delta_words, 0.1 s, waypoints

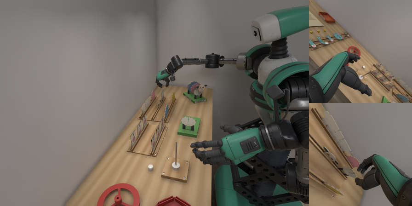R 46 426 1092, 15 86 48, -97 5 23, 21, tips 14 29 124, 21 64 125, 4 65 125, -10 40 66, -21 39 60. L 149 325 405, -38 45 80, 83 -20 51, 96, tips 15 12 123, 21 -106 124, 4 -106 125, -13 -107 122, -28 -104 102. Base. Camera 561, -2 45 89, 100 4 0

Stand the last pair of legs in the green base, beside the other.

R left 4 down 7 away 13 cw 3t500501500i500500500m500500500r500500500l500500500 L near 1 B500500500
